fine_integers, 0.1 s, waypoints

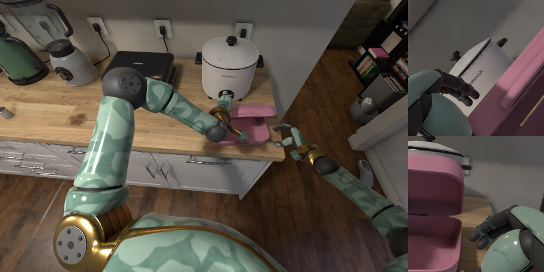R 542 -91 59, 18 70 -69, 96 1 27, 42, tips 12 11 105, 18 66 105, 3 66 105. L 517 106 145, 48 9 -87, -85 -17 -49, 66, tips 13 0 104, 18 -79 105, 4 -78 105. Camera 123 25 581, 51 21 -84, 38 -93 0
54197,-9135,5855,-17188,-19450,-10011,4213,1242,1125,10466,1761,6615,10547,282,6582,10540,51724,10601,14503,-20906,17214,-4532,6600,1281,15,10433,1771,-7856,10539,352,-7833,10525

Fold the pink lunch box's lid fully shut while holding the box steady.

54304,-7621,3253,-18128,-17464,-10080,4209,1243,1195,10475,1797,6673,10530,285,6643,10537,51694,10516,14382,-20880,17251,-4562,6525,1264,26,10484,1777,-7874,10554,359,-7822,10517
